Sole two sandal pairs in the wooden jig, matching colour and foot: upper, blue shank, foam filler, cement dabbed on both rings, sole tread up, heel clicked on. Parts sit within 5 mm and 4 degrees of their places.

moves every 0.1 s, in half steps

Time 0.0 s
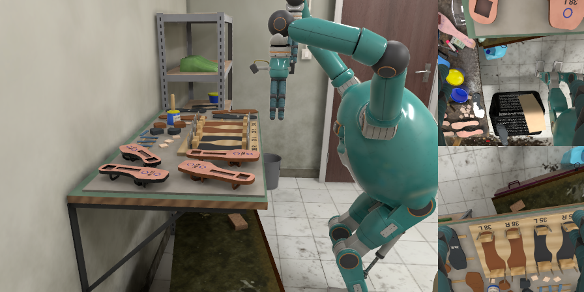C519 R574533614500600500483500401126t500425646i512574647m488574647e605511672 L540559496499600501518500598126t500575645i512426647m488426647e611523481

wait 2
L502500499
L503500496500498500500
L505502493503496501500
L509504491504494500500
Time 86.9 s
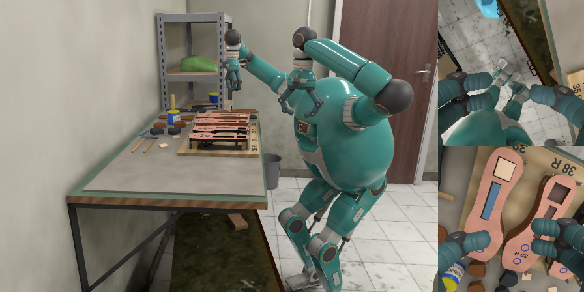C519 R512571641500600500538500407039t500471630i512527631m488527631e529541709 L564569515499600501411499546035t500527630i512474631m488474631e617546474

B497490571
B497490566
B497491558
B498493547
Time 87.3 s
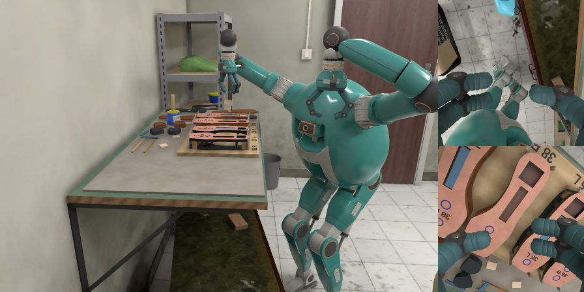C519 R508571623500600500556500417039t500471630i512527631m488527631e511541692 L584569509499600501404499528035t500527630i512474631m488474631e644546480

B499495534
B499498519
hold
hold
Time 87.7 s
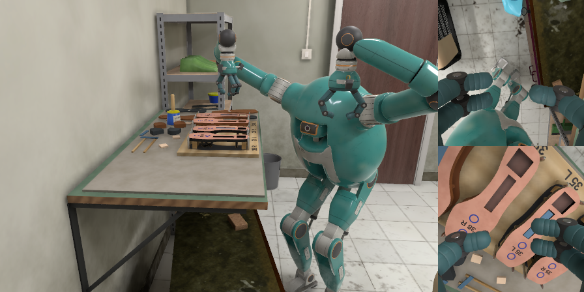C519 R507571616500600500561500421039t500471630i512527631m488527631e506541685 L591569508499600500402499521035t500527630i512474631m488474631e653546483

hold
hold
hold
hold
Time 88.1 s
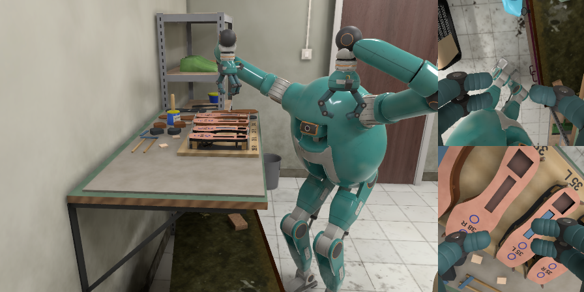C519 R507571616500600500561500421039t500471630i512527631m488527631e506541686 L591569508499600500402499521035t500527630i512474631m488474631e653546482

R490506494
R474512487500502500500
R453524476500504500500
R433534466500504500500
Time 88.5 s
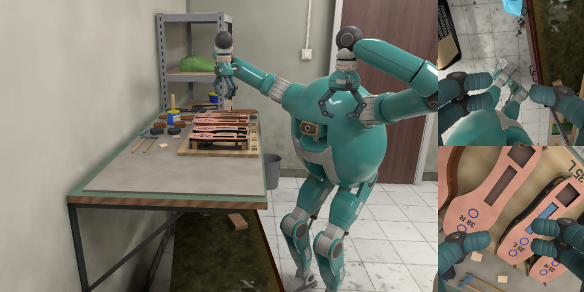C519 R502573613500600500560500420039t500471630i512527631m488527631e505541684 L591569508499600500402499521035t500527630i512474631m488474631e653546482

R420540457500504500500
R415544453501506502500
R413544454499506503500e480506454
R413544454498506501500e480508451
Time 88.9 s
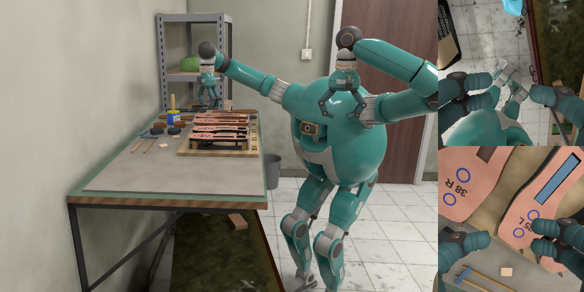C519 R484583603501600501557500418039t500471630i512527631m488527631e500543674 L591569508499600500402499521035t500527630i512474631m488474631e653546482

R412544455499506503500e480508443
R411544453499506503500
R412544452499506503500
R413546454499506503500
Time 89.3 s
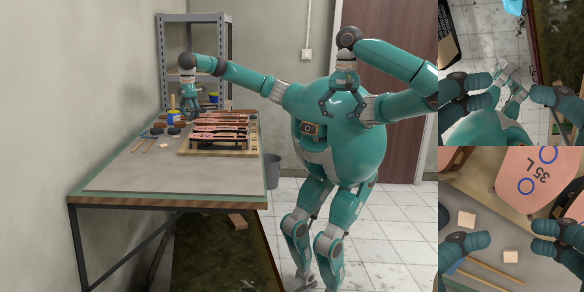C519 R465593593500600500553500415039t500471630i512527631m488527631e495546661 L591569508499600500402499521035t500527630i512474631m488474631e653546482

R417552456499506503500
R422558456498504501500
R429560461500504500500e494530421
R438558465499504503500
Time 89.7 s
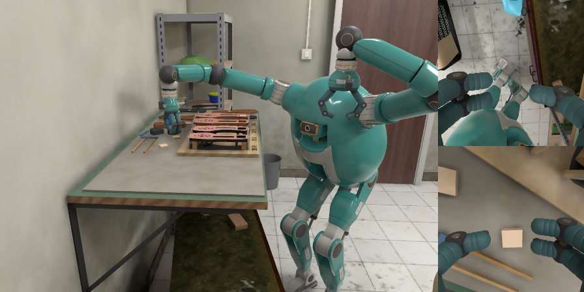C519 R448605584501600500549500413039t500471630i512527631m488527631e493553644 L591569508499600500402499521035t500527630i512474631m488474631e653546482

R454544475
R474530485499502503500
R489512492
hold
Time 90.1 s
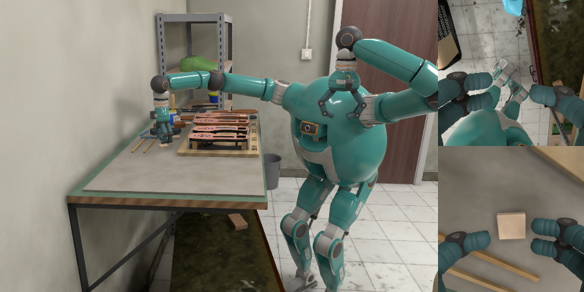C519 R441612581500600500548500412039t500471630i512527631m488527631e493558635 L591569508499600500402499521035t500527630i512474631m488474631e653546482

R500500500500500500500
hold
hold
R500508500
R500516500
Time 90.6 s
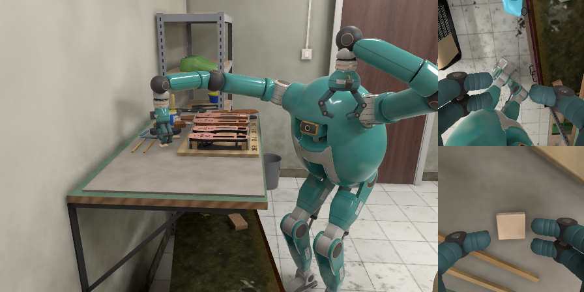C519 R441613581500600500548500412039t500471630i512527631m488527631e492558635 L591569508499600500402499521035t500527630i512474631m488474631e653546482

R500520500
R500518500
R500512500
hold
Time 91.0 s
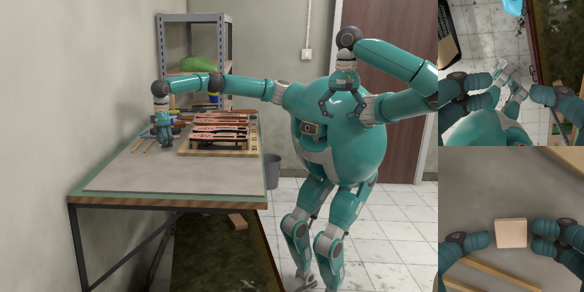C519 R441617581500600500548500412039t500471630i512527631m488527631e492560636 L591569508499600500402499521035t500527630i512474631m488474631e653546482

hold
hold
R500502500499500498500t500505500i500495500m500495500
hold
Ri500495500m500495500
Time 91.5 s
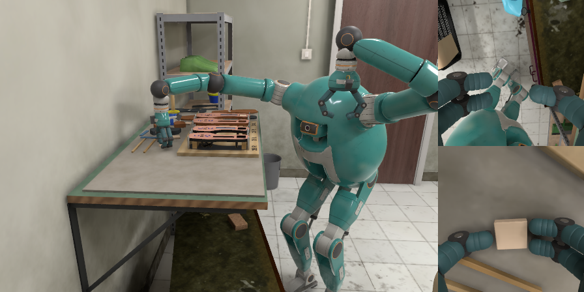C519 R441617581501600500548499412032t500475630i512524631m488524631e492560636 L591569508499600500402499521035t500527630i512474631m488474631e653546482

Rt500503500i500495500m500495500
hold
Rt500503500
Rt500503500
